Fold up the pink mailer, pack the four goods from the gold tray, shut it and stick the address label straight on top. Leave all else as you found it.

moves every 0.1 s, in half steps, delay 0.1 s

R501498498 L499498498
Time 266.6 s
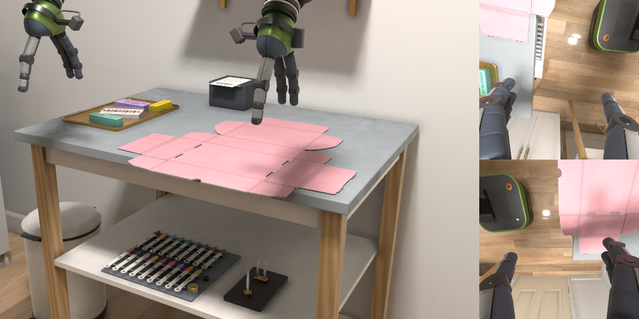C520 R518555484500600500541500591126t500425646i512574647m488574647e502469422 L407555534500600500459500409126t500575645i512426647m488426647e397467471

R501500502504500499500
R507504521514502496500
R512510539525502493500
R514510546528502491500 L501496496
R511506534521502493500
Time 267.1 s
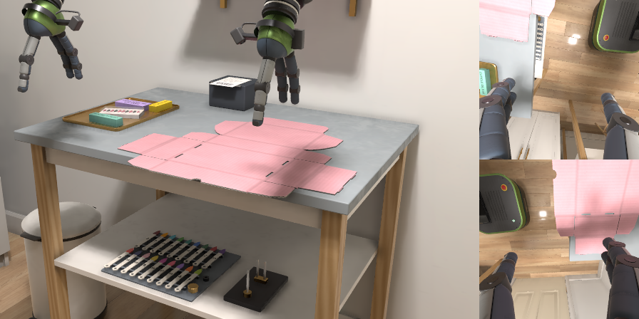C520 R519556487502600506542494591126t500425646i512574647m488574647e502469422 L406555535500600500459500409126t500575645i512426647m488426647e397467472

hold
hold
hold
hold
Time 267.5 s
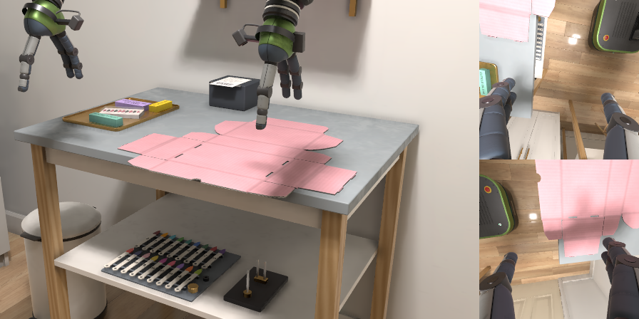C520 R520557492505599514542485589126t500425646i512574647m488574647e501469422 L407555534500600500459500409126t500575645i512426647m488426647e397467471

hold
hold
R499498496
R500498494
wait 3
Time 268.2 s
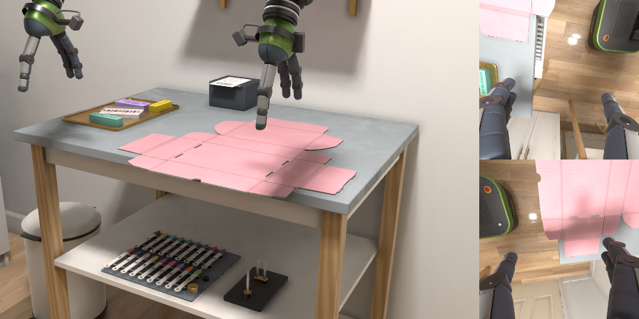C520 R520557492505599514542485589126t500425646i512574647m488574647e501470421 L407555534500600500459500409126t500575645i512426647m488426647e397467471

hold
Rt500496498i500504498m500504498
Rt500487493i500514493m500514493
Rt500478486i500522487m500522487
Rt500477483i500524484m500524484
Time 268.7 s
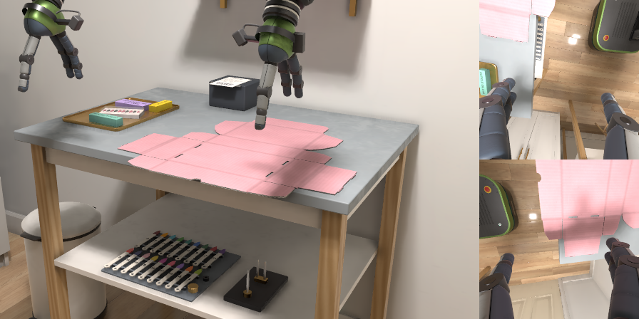C520 R520557492505599514542485589126t500418642i512581643m488581643e501470421 L407555534500600500459500409126t500575645i512426647m488426647e397467471

Rt500483487i500517487m500517487
hold
hold
hold
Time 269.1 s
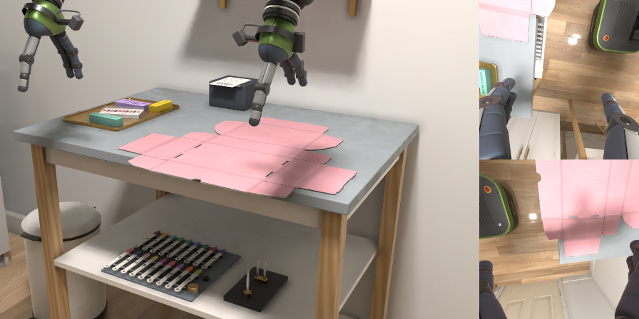C520 R520557492505599514542485589126t500397627i512600630m488600630e501470421 L407555534500600500459500409126t500575645i512426647m488426647e397467471

hold
Lt500504498i500496498m500496498
Lt500513493i500487493m500487493
Lt500522486i500478487m500478487
Lt500523483i500476484m500476484
Lt500517487
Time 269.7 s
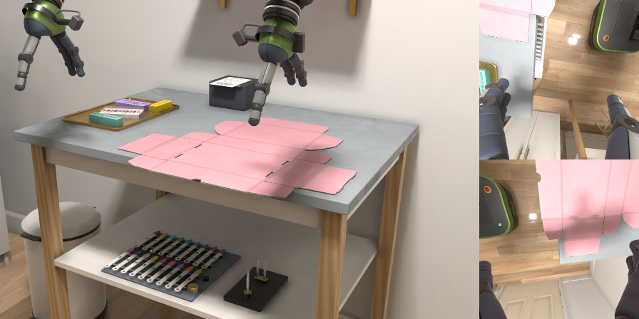C520 R520557492505599514542485589126t500397626i512600630m488600630e501470421 L407555534500600500459500409126t500587639i512415641m488415641e397467471

hold
Li500496497m500496497
hold
hold
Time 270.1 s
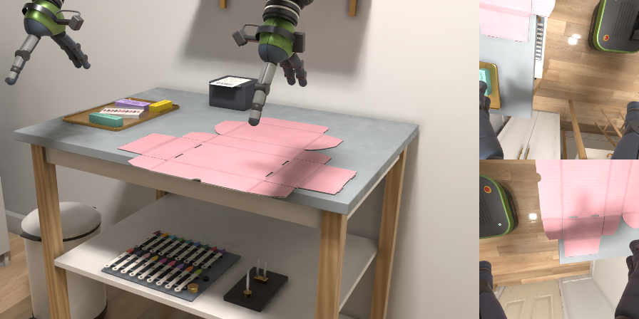C520 R520557492505599514542485589126t500397626i512600630m488600630e501470421 L407555534500600500459500409126t500604626i512398629m488398629e397467471

B504501499
B512502498
B521504496
R501500502 B530506494
B538508492
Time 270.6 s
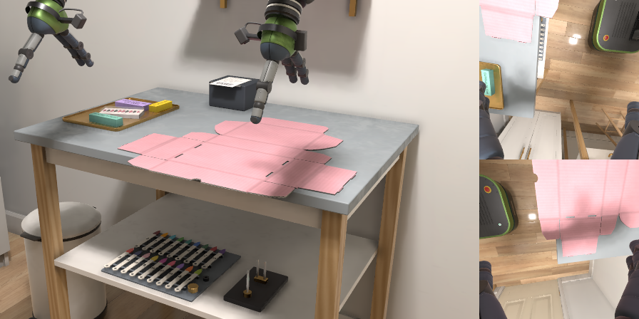C520 R522556495505599515543484589126t500397626i512600630m488600630e503470425 L408554538500600500458500409126t500604626i512398629m488398629e399467476

B544509491
B548510491
B550510491
B551510490
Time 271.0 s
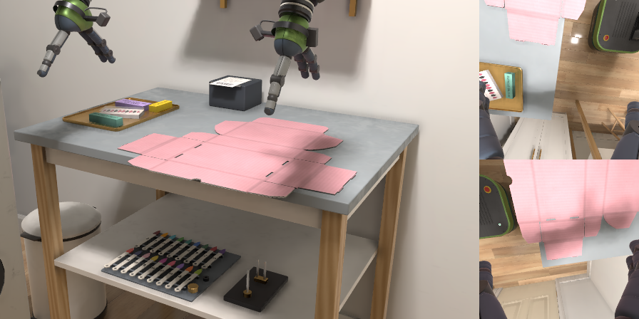C520 R529557511505599514545485588126t500397626i512600630m488600630e508470440 L417555557500600500456500410126t500604626i512398629m488398629e405467494

B549509490
B546509491
B541508492
B535507493
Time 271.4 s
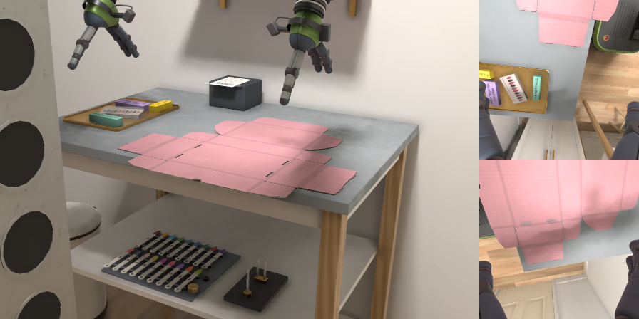C520 R537557528505599514547485587126t500397626i512600630m488600630e514470458 L426555577500600500454500411126t500604626i512398629m488398629e413467514

B527505494
B519504496
B510502498
hold
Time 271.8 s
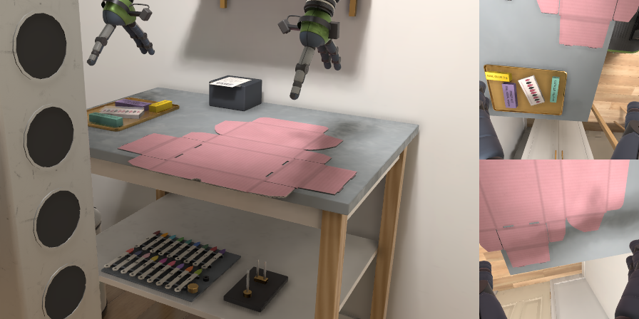C520 R543557538506599514549485586126t500397626i512600630m488600630e518470468 L433555589500600500452500412126t500604626i512398629m488398629e418468526

hold
hold
hold
hold
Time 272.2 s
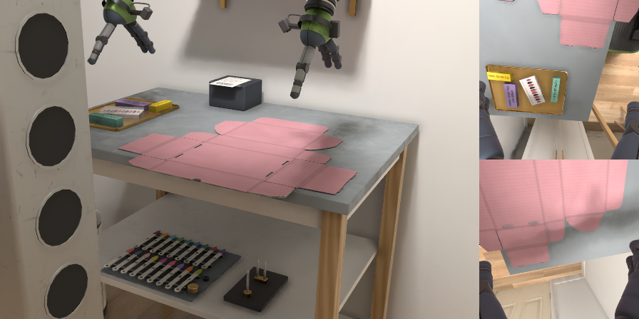C520 R543556538506599514549485586126t500397626i512600630m488600630e519470468 L433555589500600500452500412126t500604626i512398629m488398629e419468527

R516500501518512511500 L541506487499522510500
R532498497533522522500 L582510470503542520500
R546490491546530528500 L610510453517558521500
R552482486550532529500 L614506444533560514500
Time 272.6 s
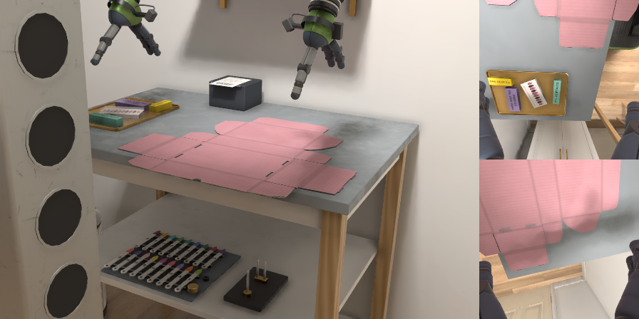C520 R545556539502598520554482582126t500397626i512600630m488600630e520472466 L437556588496600500445498417126t500604626i512398629m488398629e422466527

R556470485555534526500 L613500435541562508500
R559458484558536523500 L612496430542564506500
R565444483561538520500 L613488425540566507500
R570432481561538518500 L613484420537568509500
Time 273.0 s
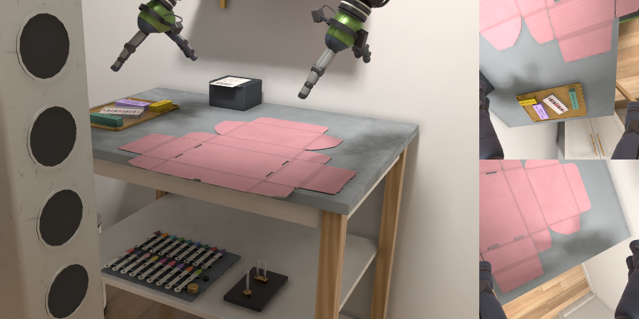C520 R553553538494588547571470564126t500397626i512600630m488600630e522477453 L456557580492598521420506440126t500604626i512398629m488398629e428475510

R574420474563538514500 L609476413537568509500
R577410466564540510500 L606470406537568509500
R575400455564540508500 L600462398538568507500
R573394448562538503500 L594454392538568505500
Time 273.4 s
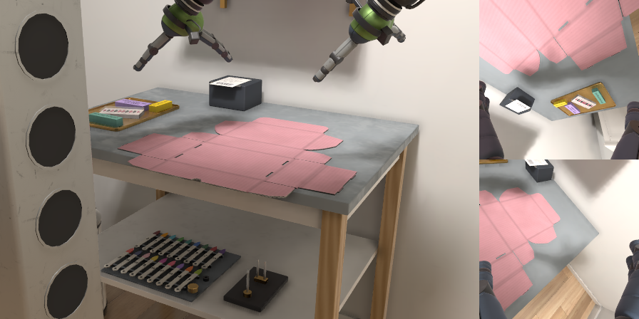C520 R565541535500567575585460536126t500397626i512600630m488600630e519482439 L474553567499591542404510475126t500604626i512398629m488398629e427480494

R569390441560538501500 L585448387537566502500
R564388437557536498500 L577444385537566500500
R561388434553536497500 L569438385536564498500
R555388431549534496500 L563434383534562497500
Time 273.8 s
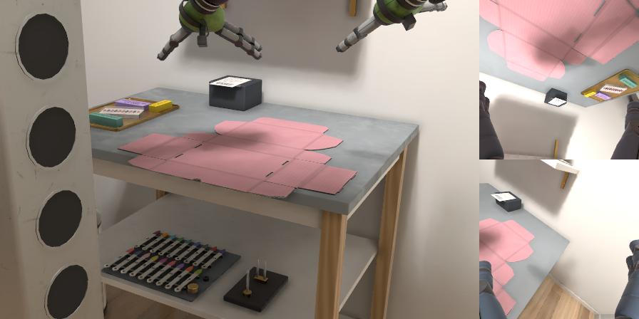C520 R577523527516539591590456503126t500397626i512600630m488600630e512485429 L489546550515581557401508514126t500604626i512398629m488398629e421484481

R542408441538528497500 L546444405528550498500
R524442461526518497500 L526464439518532497500
hold
L502494492
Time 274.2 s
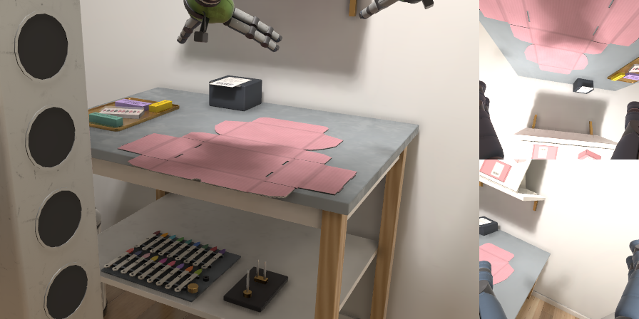C520 R585508517532518593587456478126t500397626i512600630m488600630e506486423 L498536535533570563410504543126t500604626i512398629m488398629e412485475

hold
hold
hold
hold
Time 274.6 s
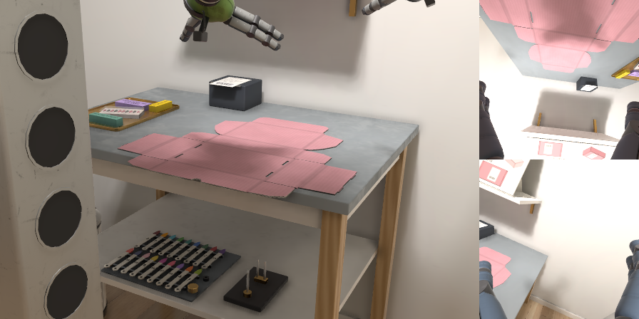C520 R586507517533516593587457476126t500397626i512600630m488600630e505486423 L499536534535570563411504545126t500604626i512398629m488398629e411486475

L495498496
R494498498 L493498496
hold
hold
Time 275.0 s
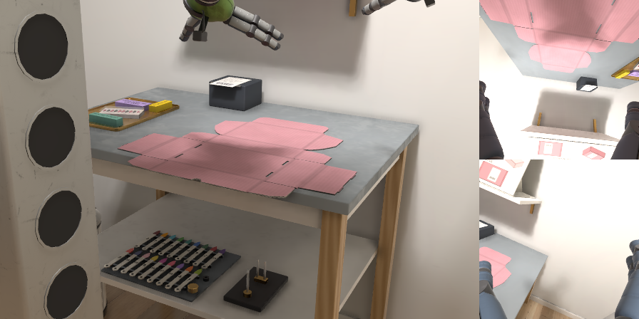C520 R586507517533515593587457476126t500397626i512600630m488600630e505486423 L499536533535570563411504545126t500604626i512398629m488398629e411486475

hold
hold
R498500499 L498502499
R498506499e502510501 L498508499e502510501
R498518499e502522501 L498520499e502522501
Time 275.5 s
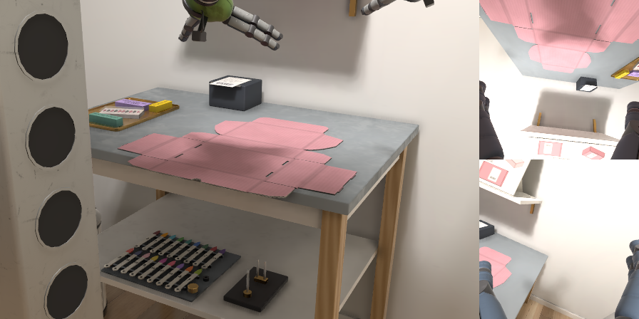C520 R586507517533516593587457476126t500397626i512600630m488600630e505486423 L498536533535570563411504545126t500604626i512398629m488398629e410486475

R498532499e502536501 L498534499e502536501
R498546499e502546501 L498546499e502546501
R496558499e502552501 L498558499e502552501
R496564499e502556501 L498564499e502556501
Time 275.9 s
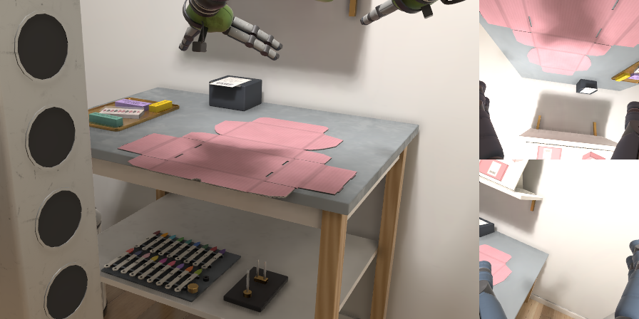C520 R586512517533516593587457476126t500397626i512600630m488600630e505490423 L499542533535570563411504545126t500604626i512398629m488398629e410490475

R496564499e502558501 L498564499e502556501
R498560499e502558501 L496560499e502558501
R498556499e502558501 L496558499e502558501
R498556499e502558501 L496556499e502558501
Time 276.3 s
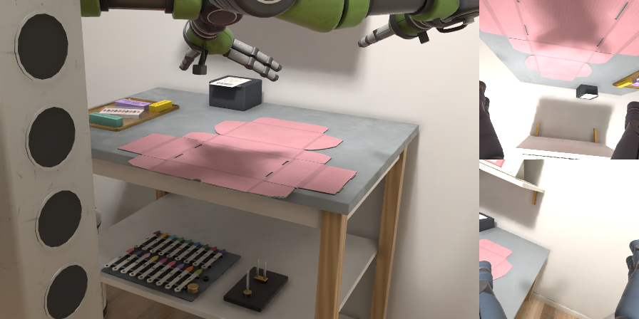C520 R586523517533516593587457476126t500397626i512600630m488600630e505499423 L499552533535570563411504545126t500604626i512398629m488398629e411499475

R496556499e502558501 L498558499e502558501
R496554499e502558501 L498554499e502558501
R497556497e502558501 L498556499e502558501
R499556498e502558501 L498556499e502558501
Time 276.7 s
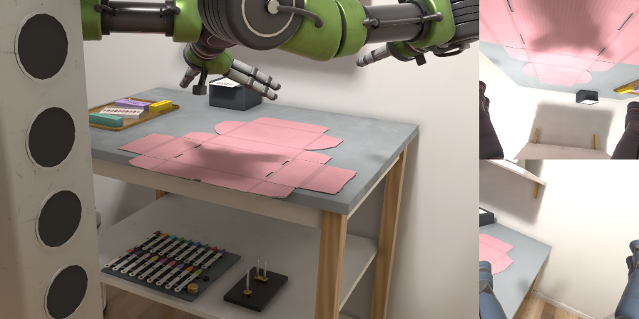C520 R586532517533515593587457476126t500397626i512600630m488600630e505508423 L499561533535570563411504545126t500604626i512398629m488398629e411508475

R499558498e502558501 L498558499e502558501
R498554499e502558501 L498554499e502558501
R498556499e502558501 L498556499e502558501
R498554499e502558501 L496556499e500558500
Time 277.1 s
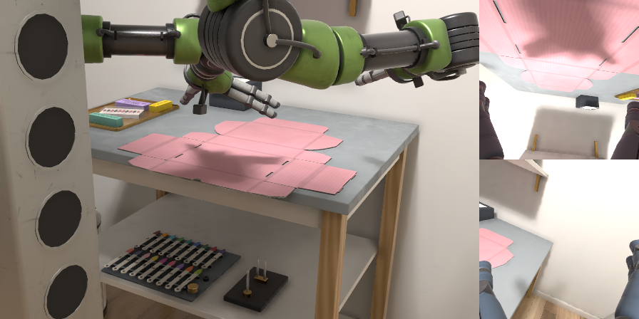C520 R586541517533516593587457476126t500397626i512600630m488600630e505517423 L499570533535570563411504545126t500604626i512398629m488398629e411517475

R498556499e502558501 L497558497e500558500
R498554499e502558501 L497556497e500558500
R496554499e502558501 L499556498e502558501
R496554499e500558500 L498554499e502558501
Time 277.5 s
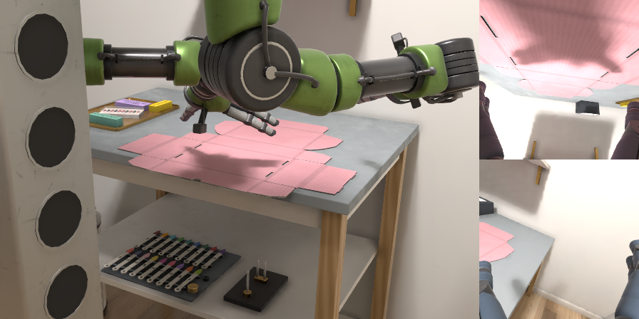C520 R586550517533515593587457476126t500397626i512600630m488600630e505527423 L498579533535570563411504545126t500604626i512398629m488398629e411526475

R496552499e500558500 L498552499e502558501
R498546499e502558501 L498546499e500558500
R498534499e502548501 L498536499e500548500
R498522499e502532501 L498522499e500532500
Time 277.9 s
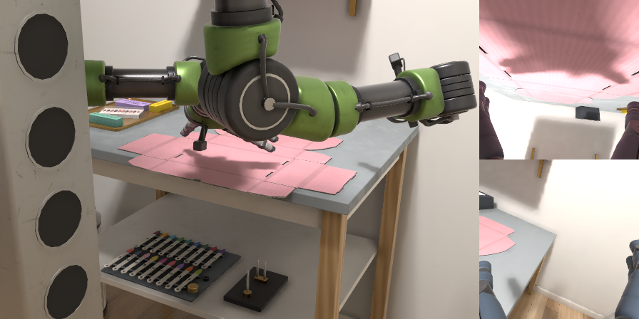C520 R586559517533516593587457476126t500397626i512600630m488600630e505536423 L498588533535570563411504545126t500604626i512398629m488398629e411536475

hold
hold
hold
L498504499
L498524499
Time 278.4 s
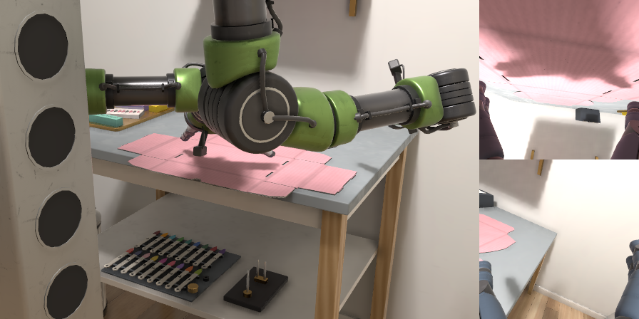C520 R586561517533516593587457476126t500397626i512600630m488600630e505540423 L498590533535570563411504545126t500604626i512398629m488398629e410540475

L500544500
L498550499
L498544499
L498530499
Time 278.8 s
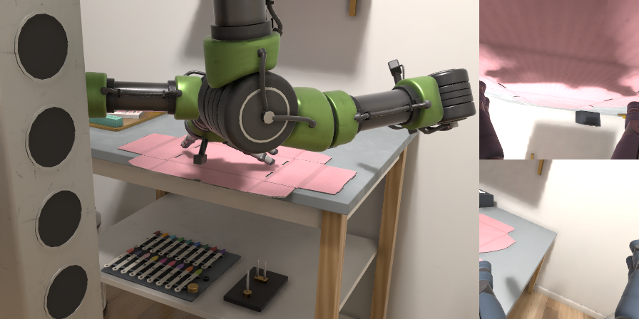C520 R586561517533516593587457476126t500397626i512600630m488600630e505540423 L499595533535570563411504545126t500604626i512398629m488398629e411540475

L498520499
L498514499500500500500t500499501
hold
Lt500497502
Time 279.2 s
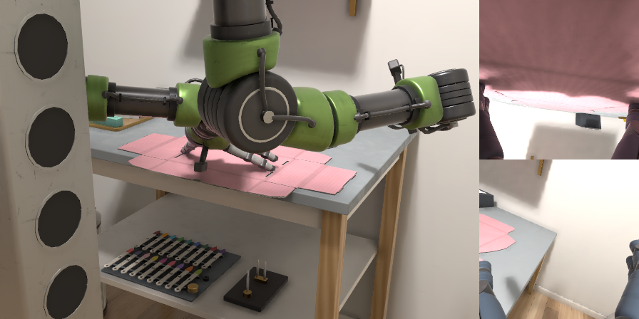C520 R585561517533515593587457476126t500397626i512600630m488600630e505540423 L499597533535569563411504545126t500605625i512397628m488398629e412539475

hold
Lt500497503i500502501
hold
L491514487i500503502
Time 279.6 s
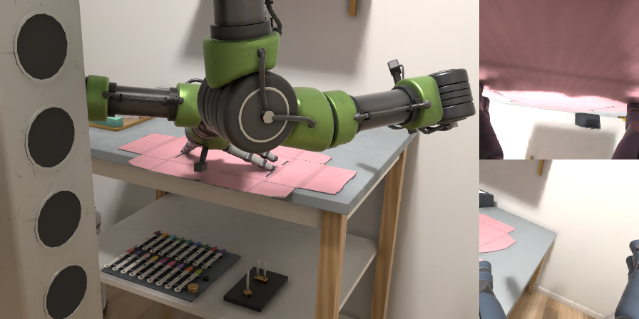C520 R585561517533515593587457476126t500397626i512600630m488600630e505540423 L499597534534569563410504544126t500603626i512396627m488398629e413539475

L477514466500502500500t500496503
L464514446500504500500
L454514428499506502500t500495504
L456514435
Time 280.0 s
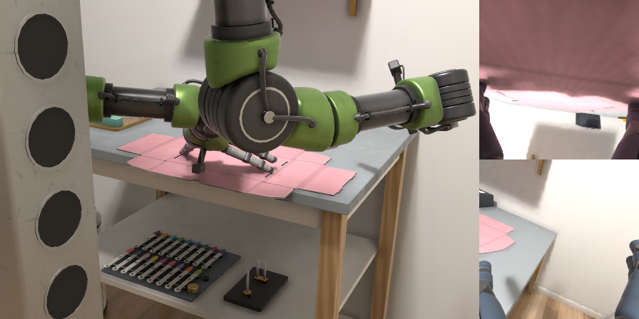C520 R586561517533516593587457476126t500397626i512600630m488600630e505540423 L497597530536569563411504546126t500603626i512398629m488398629e410540474

L469514456500504500500
R498498499 Lt500498501
Lt500499501
hold
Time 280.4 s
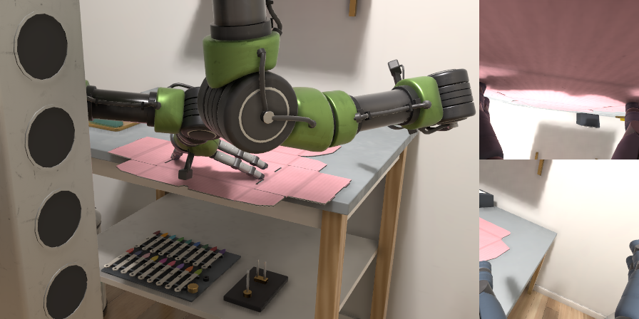C520 R585561517533515593587457476126t500397626i512600630m488600630e505540423 L493597523537569562412504548126t500602628i512398629m488398629e404540473

L491516495
L489514495t500499501
L489504495t500499501
L489492495
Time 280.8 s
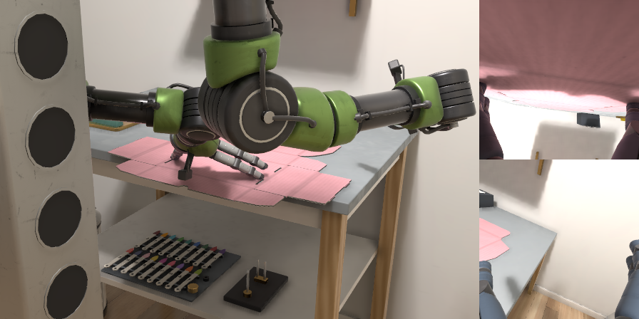C520 R586561517533516593587457476126t500397626i512600630m488600630e505540423 L493597522538569562412504548126t500603627i512398629m488398629e404540473

L490484497
L491474495503504505500i500500499
L483450487516526525500i500499499
L470430473529552552500t500501499
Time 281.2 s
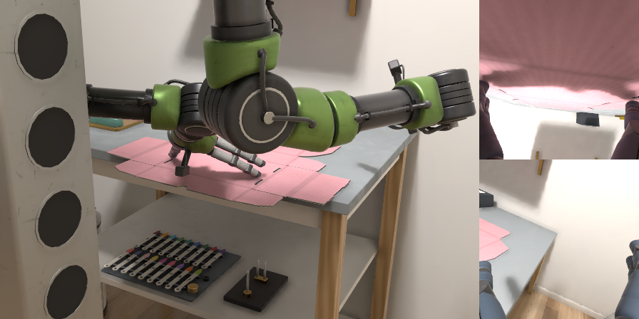C520 R586561517533516593587457476126t500397626i512600630m488600630e505540423 L492595522537569562413503549126t500602628i512401631m488398629e402540473

L452424457532572578500
L441432445527580595500
L432452447519576606500
L430474455517570613500
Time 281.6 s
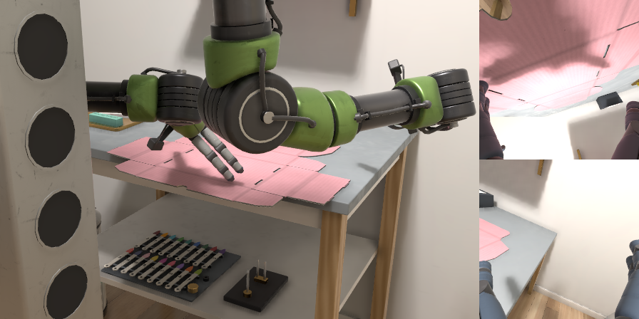C520 R585561517533515593587457476126t500397626i512600630m488600630e505540423 L485584515530575559444464574126t500603627i512400630m488398629e394540474

L430496467520564616500
L434510477522560619500
L435522485524558619500
L438526490523554621500
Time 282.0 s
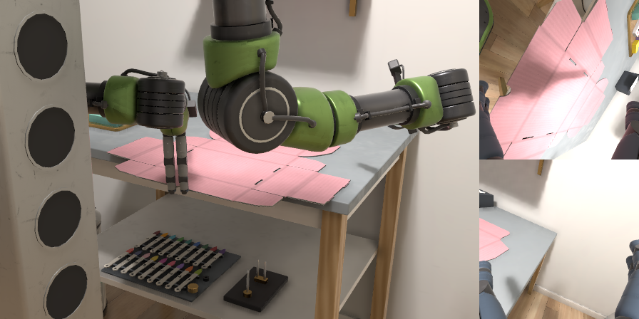C520 R586561517533516593587457476126t500397626i512600630m488600630e505540423 L474583510501579561505439579126t500603627i512400630m488398629e388539476

L440526493523554621500
R498500499 L442524492521552621500
R496512505504498501500 L445520490517554621500
R496526513507496504500 L447518489517554621500
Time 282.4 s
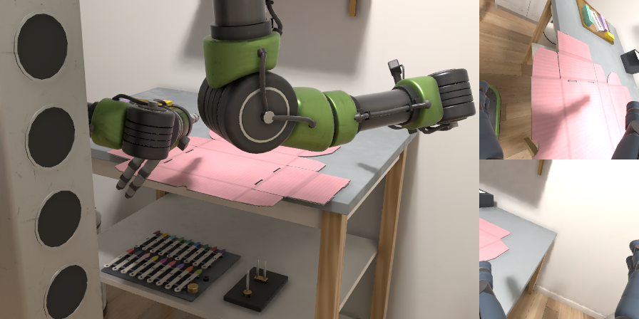C520 R586561517533516593587457476126t500397626i512600630m488600630e505540423 L464587509473562574565454561126t500603627i512400630m488398629e387539477

R495536517509494505500 L449514487515558619500
R494542521511492505500 L456512487515558613500
R494542521511492505500 L469522491512544581500
R494544521511492505500 L483534495508524546500
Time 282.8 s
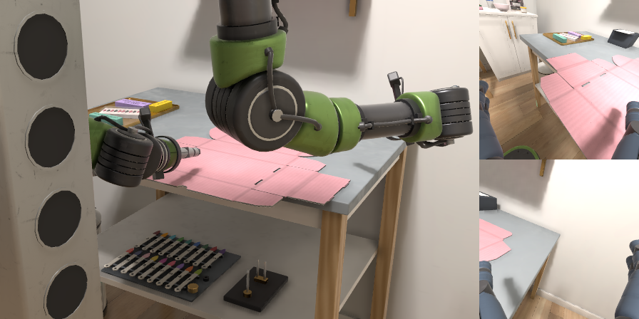C520 R585567520530512595589460477126t500397626i512600630m488600630e507540424 L456589507467534588594504533126t500603627i512400630m488398629e384538480

R494544521511494505500 L492534498
R496544522511494505500 L497528497
R494544521510494507500 L499520496
R491542524510492507500 L497516497
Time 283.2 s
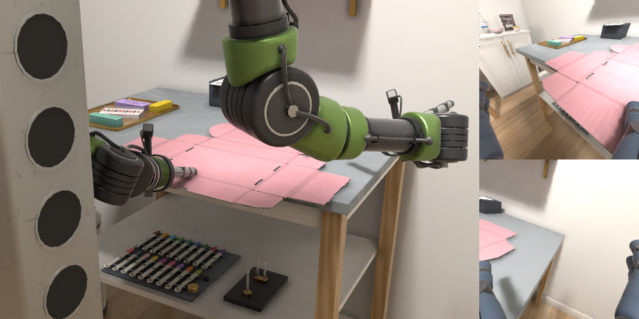C520 R584574523526506596591464478126t500397626i512600630m488600630e512539427 L455594507469528591595515527126t500603627i512400630m488398629e384538481

R473538542507484504500 L499512498
R453532563505476504500
R435530581503468503500
R427526587501464502500
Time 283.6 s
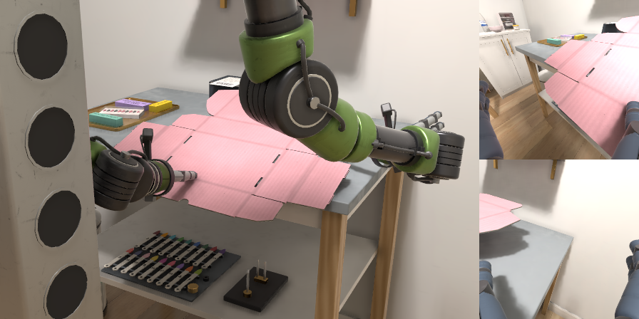C520 R580580531517503599593468485126t500397626i512600630m488600630e519537431 L455595506470528591595514527126t500603627i512400630m488398629e385538481

R419520585500462500500 Lt500501499
R412512581500462500500
R405506575500464500500
R407500569500466500500 L496496499499500502500
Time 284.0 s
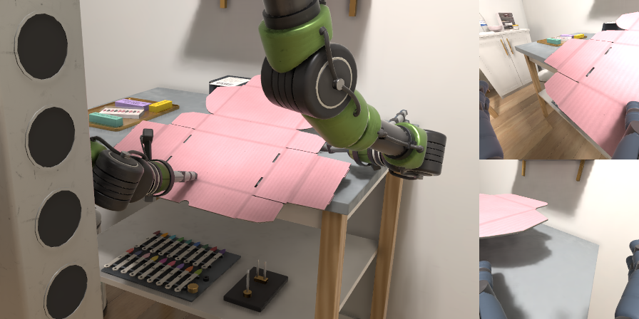C520 R566583544497502600595468504126t500397626i512600630m488600630e526534441 L455595506470528591595514527126t500603627i512400630m488398629e385538481

R430498548500474500500 L496484499
L499472504
L514462529t500502499
L533460558t500501500
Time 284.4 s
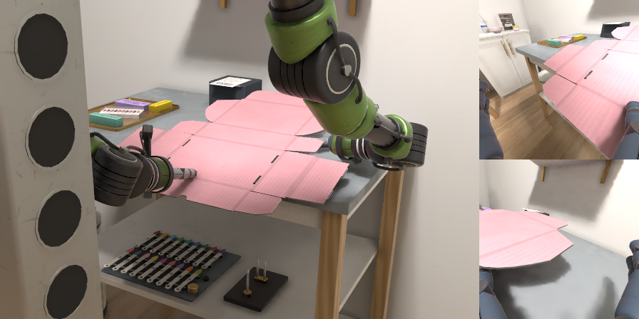C520 R556583552484502599593468516126t500397627i512600630m488600630e529531448 L455593507470528591595515527126t500603627i512400630m488398629e384538482

L549482583
L554510593i500498499
L541536572t500500499
R498498499 L525546543t500500499i500499499
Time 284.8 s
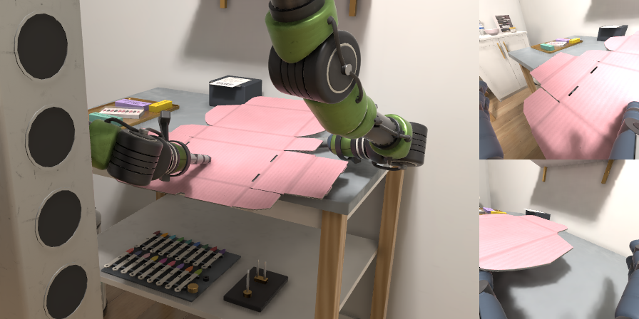C520 R556583552483502599593468517126t500397627i512600630m488600630e529531449 L462591519469528591595515528126t500604627i512398629m488398629e384538477

R494488498498496499500 L508540517t500499500
R488474497498490499500 L500532508
R480460490497482497500
R471452483497478495500
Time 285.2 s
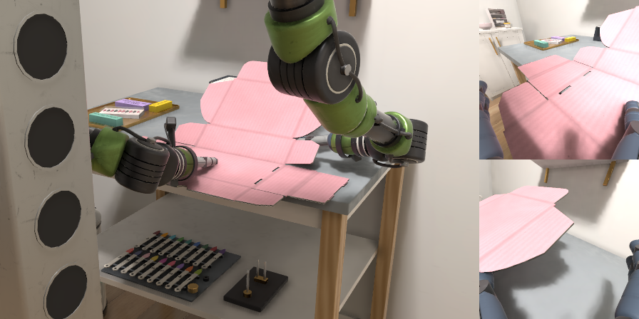C520 R555581552480502598592467519126t500398627i512600630m488600630e529531449 L465594522472529592596510526126t500601628i512399629m488398629e387538475

R460452472496476491500 Lt500502498
R454454464495476488500 Lt500503498
R448466456492478483500t500498498 Lt500503497
R447476453491480481500 L495514503t500503497
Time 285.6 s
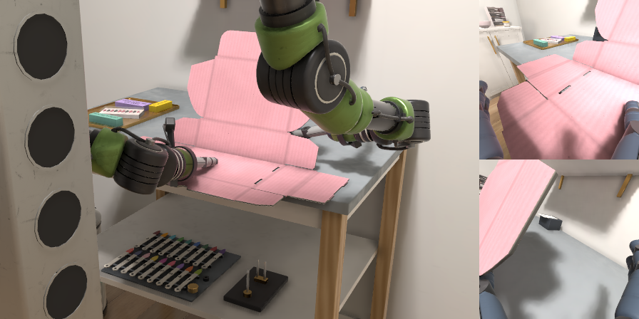C520 R549574547468505595587461531126t500398628i512600630m488600630e525533445 L465595522473529592596509526126t500602628i512399629m488398629e387538475

R448486450488488476500
R450492448487496471500t500497497 Lt500503497
R456498452488502469500
R462504458489504472500t500496496
